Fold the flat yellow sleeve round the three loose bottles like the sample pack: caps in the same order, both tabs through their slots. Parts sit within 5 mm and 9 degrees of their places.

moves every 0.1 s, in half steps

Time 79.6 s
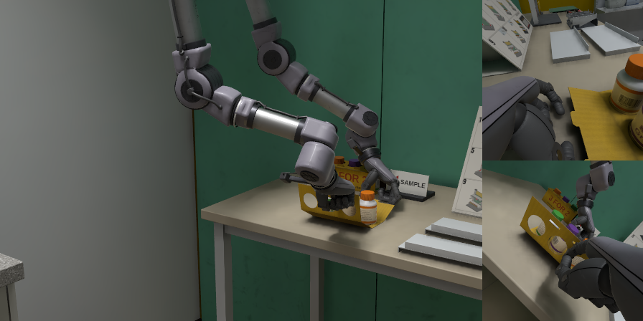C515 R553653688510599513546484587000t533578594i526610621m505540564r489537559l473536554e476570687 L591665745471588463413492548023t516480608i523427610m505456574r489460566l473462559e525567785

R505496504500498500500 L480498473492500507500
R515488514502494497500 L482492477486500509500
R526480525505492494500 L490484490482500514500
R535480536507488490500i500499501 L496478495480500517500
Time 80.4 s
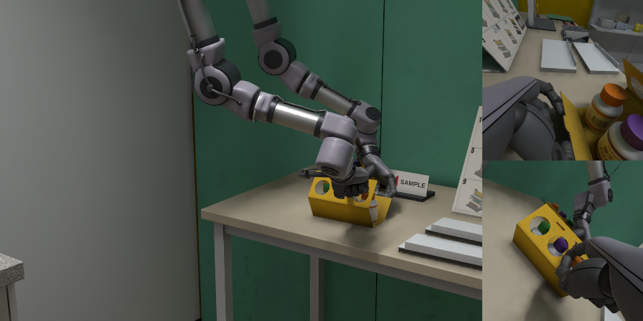C515 R565648699517596522530473591000t533578594i526609622m505540564r489537559l473536554e488568689 L585658738459574447414489550023t515479608i523427610m505456574r489460566l473462559e524567787

R522506524504494495500i500502499 L483484480
R514506515i500502499 L483486480
R507504508 L484490478
R504504505 L486494482t501501500
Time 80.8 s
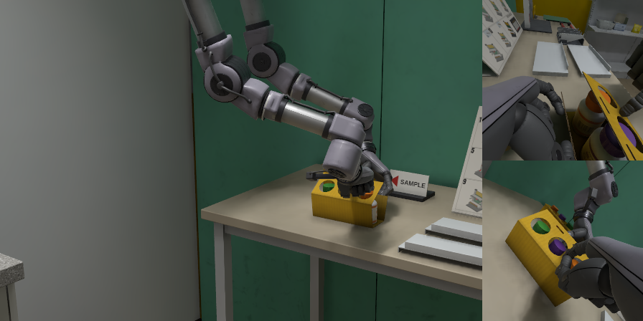C515 R568649703519595524527471592000t533578594i527611621m505540564r489537559l473536554e492566689 L582655733459574447414489550022t515479608i523427610m505456574r489460566l473462559e517569786

L491496486
R502500501 L494498491t500501500
hold
Ri500499500
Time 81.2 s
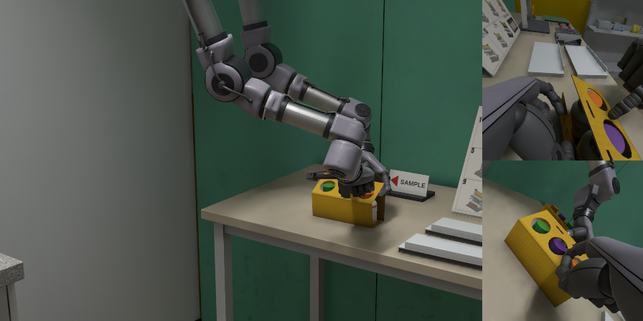C515 R569649703519595524527471592000t533578594i527611621m505540564r489537559l473536554e493566689 L580654731459574447414489550023t515480608i523427610m505456574r489460566l473462559e516569784

hold
R502502501 Li500501500
R507502508i500499500 L497502500
R510504513500498500500 L494504498500498500500
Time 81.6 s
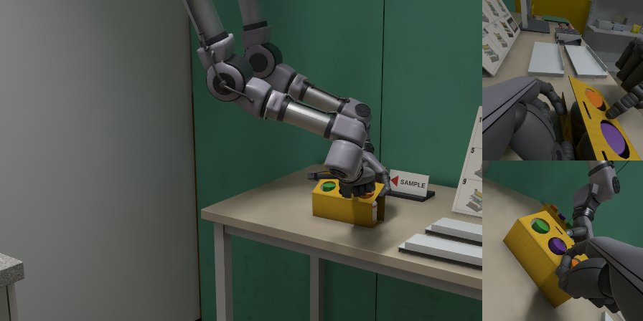C515 R570650704519595524527471592000t533578594i526610621m505540564r489537559l473536554e494566689 L580654731460574447414489550023t515480608i523428610m505456574r489460566l473463559e516569784

R507506510
R502506504i500499500 L497500498
R500506500i500499501 L498500496i500499500
R500506500i500498501 L498500496
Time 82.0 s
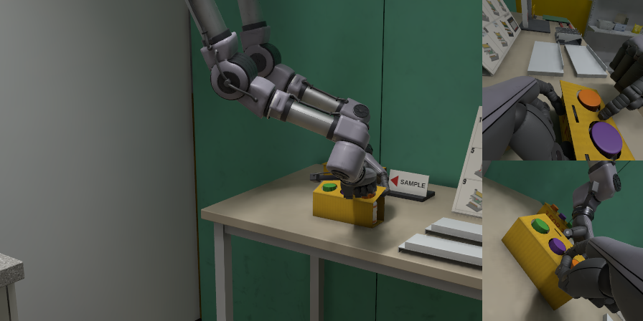C515 R570651705519595525527471592000t533578594i527611621m505540564r489537559l473536554e496565689 L579655731460574447414489549023t515480608i523428610m505456574r489460566l473462559e515569784

L498500496
R498504499i500498501 Lt501499500
L498498496
L498498496
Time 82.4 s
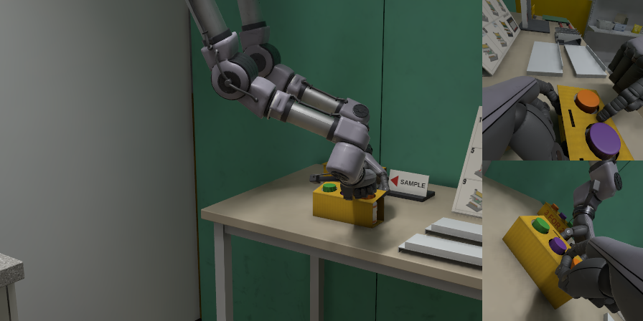C515 R570651705519595525527471592000t533578594i526610621m505540564r489537559l473536554e496565689 L579654730460574447414489549023t515479608i523427610m505456574r489460566l473462559e514569784

L497500498t501500501
hold
hold
hold
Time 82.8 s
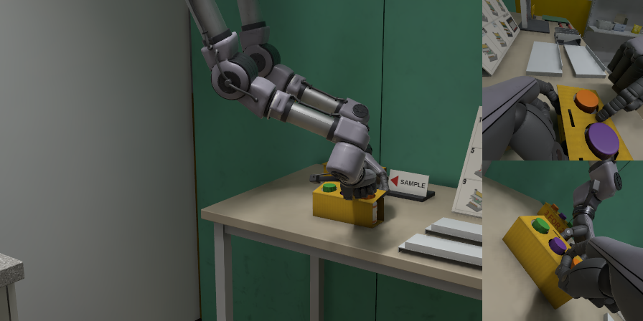C515 R570651705519595525527471592000t533578594i526610621m505540564r489537559l473536554e496565689 L579654730460574447414489549022t516479609i523427610m505456574r489460566l473463559e514569784

hold
R502502501 L498508499
R502504501 L498516499
R503506502 L500518500
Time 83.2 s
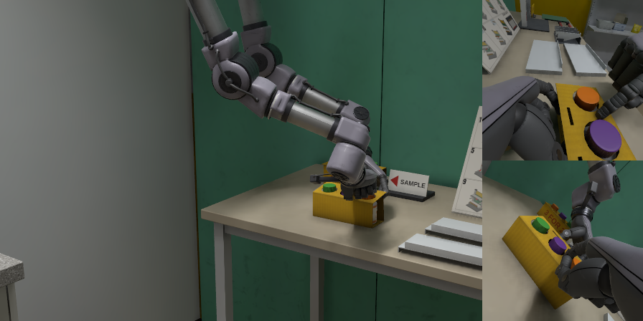C515 R571651705519595525526471592000t533578594i526610621m505540564r489537559l473536554e497565689 L579656730460574447414489549022t516479609i523427610m505456574r489460566l473463559e516569784

L502516501t500501500
R499506502 L502514501
L500512503
Ri500496501 L500508503
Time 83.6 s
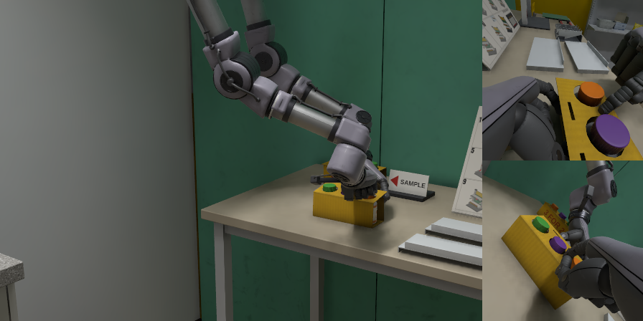C515 R571652706519595525527470592000t533578594i527612621m505540564r489537559l473536554e498564688 L579659730460574446414488549023t516480609i523427610m505456574r489460566l473462559e519568783

hold
R498504499 L502500501
R497506498i499495502 L500500503
hold
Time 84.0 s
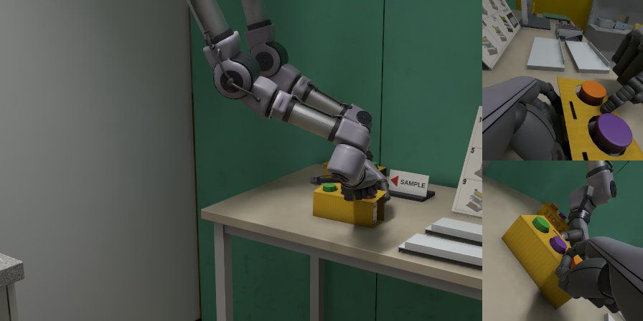C515 R571652706519595525527470592000t533578594i527612620m505540564r489537559l473536554e498564688 L580659731460574447414489549023t516480609i523427610m505456574r489460566l473462559e519568783

R497506498 L498500499
R497508498i499493503
R495508496 L498500496
R495508496i499492503 L498500499
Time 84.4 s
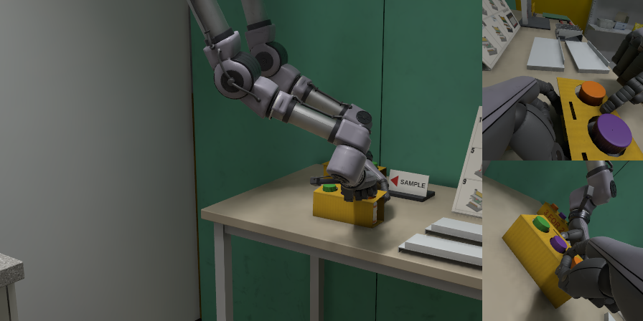C515 R571652705519595526527470592000t533578594i527613620m505540564r489537559l473536554e498564688 L579659731460574447414489549024t515480609i523427610m505456574r489460566l473462559e519568783

R497506498i499491503 L499502502t500499500
R499498502i499490503 L500502503
R501490506i499490504
R502490504i499491503
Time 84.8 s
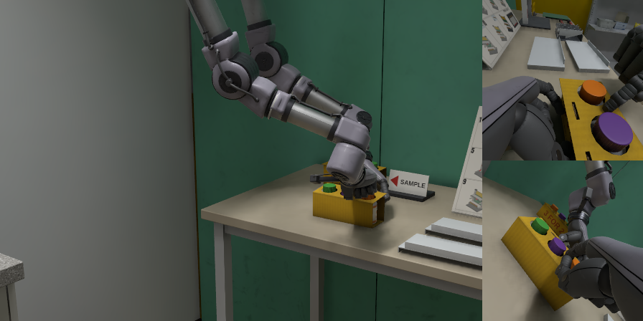C515 R571651706519595525527470592000t533578594i526606623m505540564r489537559l473536554e497565689 L579659731460574447414489549023t515479609i523427610m505456574r489460566l473462559e520568783

hold
Ri500496501
Ri500498501 L500500500
R500502500i500499500
R497506498
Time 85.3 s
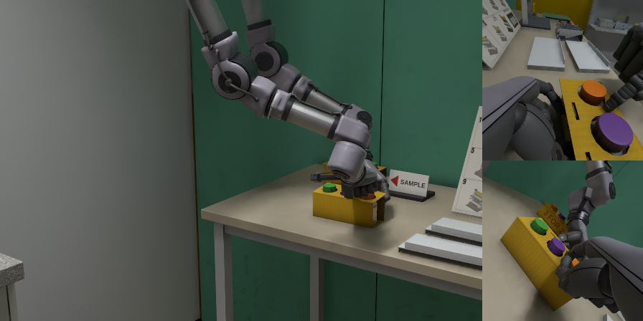C515 R571651706519595525527471592000t533578594i526604623m505540564r489537559l473536554e497565689 L580659731460574447414489549023t515479609i523427610m505456574r489460566l473462559e520568783

R496510495i500501500
R495512494i500502500
R494512495i500502500
R495510496
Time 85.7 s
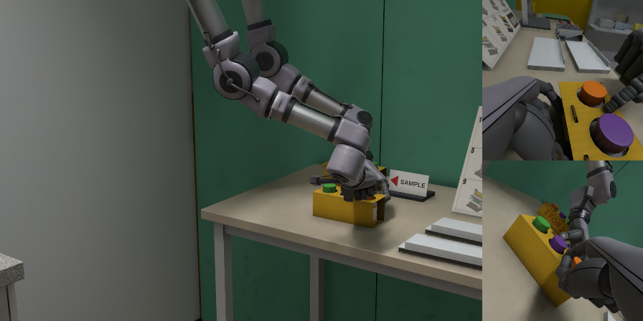C515 R570652705519595525527470592000t533578594i526611622m505540564r489537559l473536554e497564688 L580659731460574447414489549023t515479609i523427610m505456574r489460566l473462559e520568783

R494510498i500500499 Lt501501500
R493510500i500499500
R494510501
Ri500496502 L499502502
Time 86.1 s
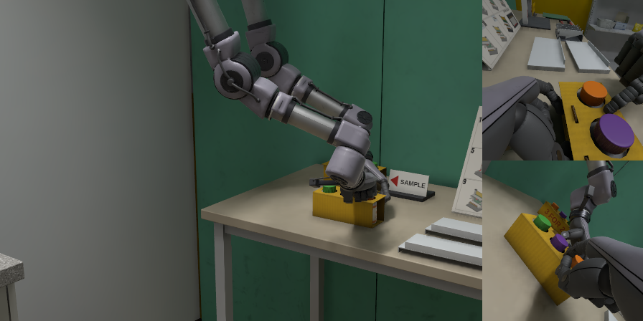C515 R570653704519595526527470592000t533578594i527614620m505540564r489537559l473536554e498564687 L580659731460574447414489549023t515480609i523427610m505456574r489460566l473462559e520568783

R496504502i499495502
R498498503i499494502
R496492505i499493502
R498492503 L500500500
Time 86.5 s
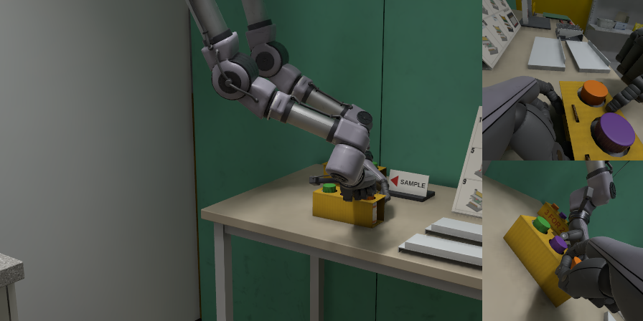C515 R570652705519595525527471592000t533578594i526608621m505540564r489537559l473536554e497565688 L580660731460574447414489549023t516480609i523427610m505456574r489460566l473462559e520568783

Ri500496502
Ri500497501
Ri500498501
Ri500499500
R498498499
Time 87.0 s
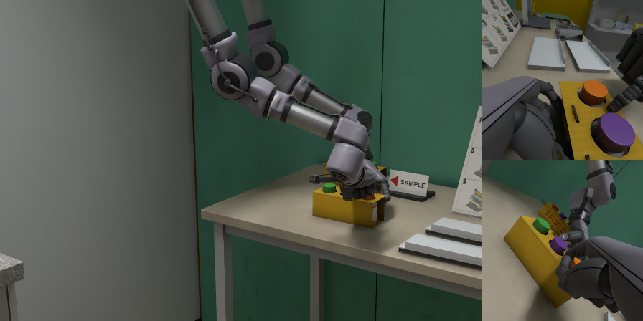C515 R570651705519595525527471592000t533578594i526607622m505540564r489537559l473536554e496565689 L580660731460574447414489549023t516480609i523427610m505456574r489460566l473463559e520568783

R497494498i500501500
Ri500502500
Ri500503499
Lt500499500
hold
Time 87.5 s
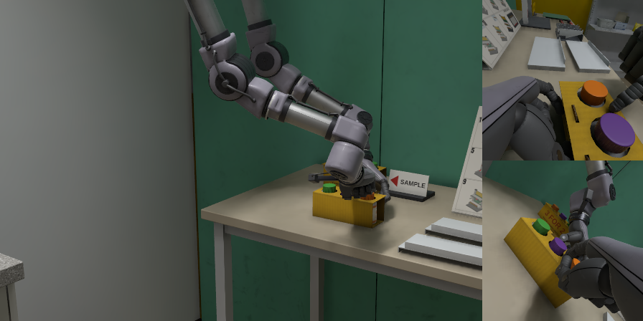C515 R569651704519595524527471592000t533578594i526610621m505540564r489537559l473536554e495565689 L580660731460574447414489549023t516480609i523427610m505456574r489460566l473462559e520568783

R500496497 L502498504
R494480491 L511490516503500500500
R486462485 L518478529504500498500
R474446475 L522460541506500495500
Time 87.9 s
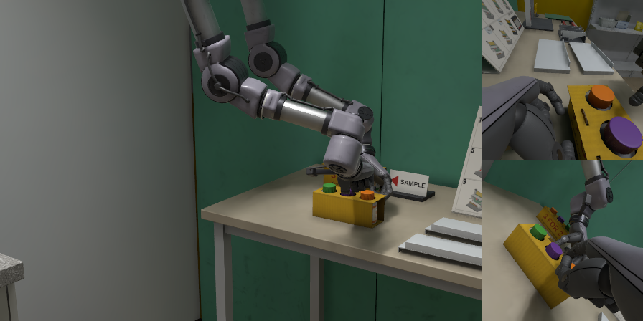C515 R568645702519595524527471592000t533578594i526610621m505540564r489537559l473536554e491567690 L583656735461576448413489549022t516479609i523427610m505456574r489460566l473462559e519568785

R461434468 L523440552512500491500
R444420461 L523414562513500490500
R438418459 L521402566512500491500
R459448474 L512436544
